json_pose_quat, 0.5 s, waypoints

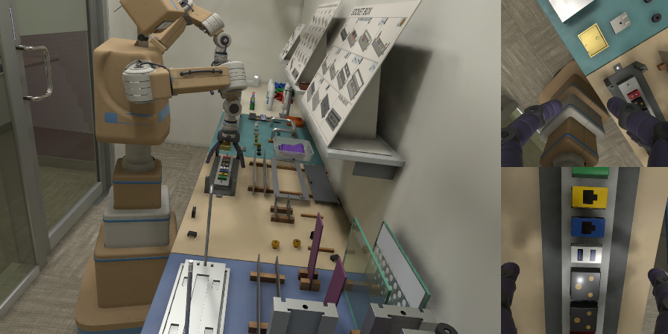R 354 -45 55, -3 -7 -100, -97 25 1, 126, tips 0 -75 146, 0 74 147. L 346 237 282, 0 0 -100, 71 -70 0, 45, tips 0 31 146, 0 -31 146. Base. Camera 76 -1330 627, 26 88 -40, 96 -24 12
{"right": {"position": [0.354, -0.045, 0.055], "rotation": [0.034, 0.611, -0.791, 0.016], "gripper": 0.126, "thumb": [0.000, -0.075, 0.146], "index": [0.000, 0.074, 0.147]}, "left": {"position": [0.346, 0.237, 0.282], "rotation": [0.002, 0.922, 0.386, 0.001], "gripper": 0.045, "thumb": [0.000, 0.031, 0.146], "index": [0.000, -0.031, 0.146]}, "base": [0.000, 0.000, 0.000]}

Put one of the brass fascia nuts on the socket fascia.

{"right": {"position": [0.355, -0.069, 0.077], "rotation": [0.033, 0.594, -0.804, 0.021], "gripper": 0.101, "thumb": [0.000, -0.058, 0.146], "index": [0.000, 0.055, 0.146]}, "left": {"index": [0.000, -0.031, 0.147]}}
